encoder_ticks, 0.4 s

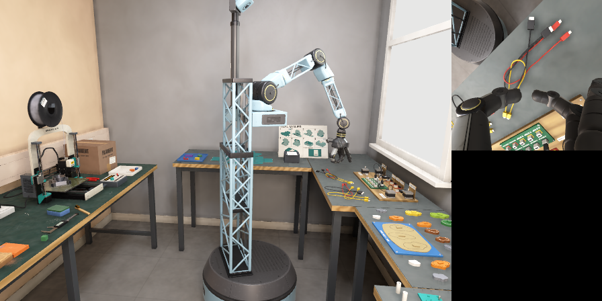R joints -27 61 -21 106 45 28 -56, 641 105 97, -10 0 -100, 87 48 -9, 18, tips 0 -21 158, 30 123 159, 0 19 160, -30 124 157. Torso joints 739. Base. Camera -505 -1774 635, 19 96 -21, 98 -19 0
1744,2743,1810,3249,2561,2368,1413,18,0,-21,158,30,123,159,0,19,160,-30,124,157,739,0,0,2048

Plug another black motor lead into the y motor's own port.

1906,2761,1929,3298,2917,2511,1068,18,0,-22,158,30,125,156,0,20,160,-30,124,157,738,0,0,2048
